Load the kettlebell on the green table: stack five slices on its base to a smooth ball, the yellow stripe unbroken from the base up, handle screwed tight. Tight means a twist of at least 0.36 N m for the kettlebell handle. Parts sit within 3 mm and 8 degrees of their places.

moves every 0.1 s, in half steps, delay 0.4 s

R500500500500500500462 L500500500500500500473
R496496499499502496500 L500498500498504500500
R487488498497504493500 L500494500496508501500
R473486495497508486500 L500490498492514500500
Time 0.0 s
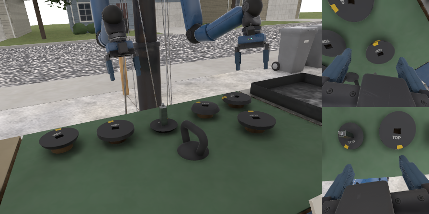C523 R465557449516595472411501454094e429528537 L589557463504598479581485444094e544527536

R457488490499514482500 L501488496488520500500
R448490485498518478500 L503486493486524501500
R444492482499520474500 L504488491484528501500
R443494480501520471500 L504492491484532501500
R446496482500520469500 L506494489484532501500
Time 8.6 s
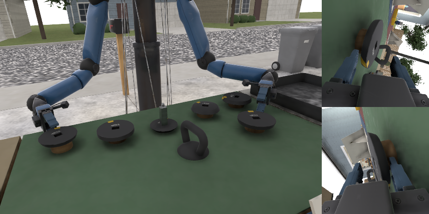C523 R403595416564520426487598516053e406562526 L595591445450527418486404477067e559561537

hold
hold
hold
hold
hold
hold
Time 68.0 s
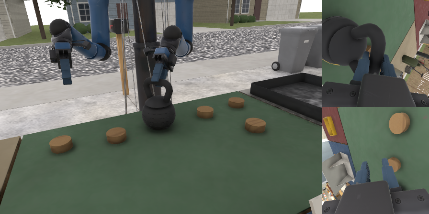C523 R416553431523571433467570563028e420545541 L494562443468568434459427445026e531546556

hold
hold
hold
L503500504
L507488513
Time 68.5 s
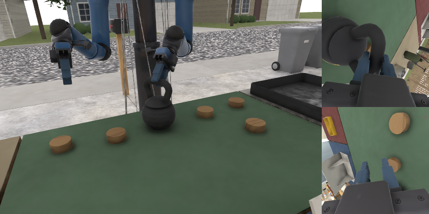C523 R416553431523570433467571563028e420545541 L494562443465568435457427447026e531545556

L510474522502498500460
L514464530502498498460
L514462532504500497460
L505468528511502494500
L496478523521500490500
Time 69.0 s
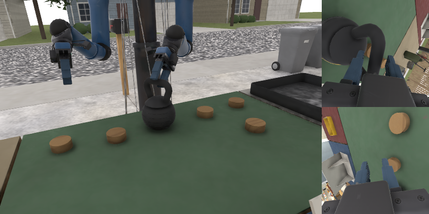C523 R416553431523571433467570563028e420545541 L494561444466568435457427447046e531546556

L487492519524500489468
L485504515522500490500
L498516509519500490500
L513524504515500491500
L526532495513500493500
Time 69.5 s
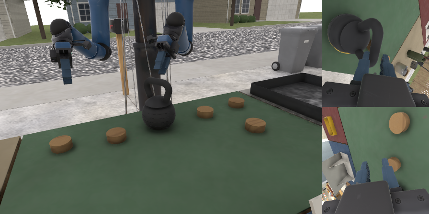C523 R416552432523570433467571563028e420545541 L497552452469575441454434440018e531546555

L531538490511500494500
L530536484509500494500
L528530474507500497500
L525518459506496499500
L518506446502494500500
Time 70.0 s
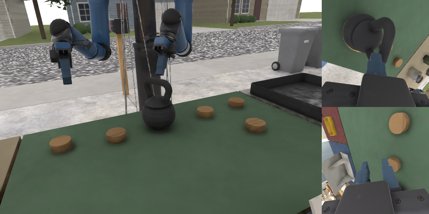C523 R416552432523570433467571563028e420545541 L498557453476586454449449431000e529545548

L502498435500492500500
L478498429500490500500
L443498437498488502500
L418500463498486502500
L411498505498486502500
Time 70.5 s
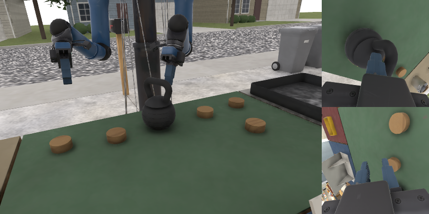C523 R416552431523570433467571563028e420545541 L505564444479589459450455426000e528544540

L417498544498488502500
L449500577500488502500
L491500593500488502500
L538500582498488502500
L573504564500486502500
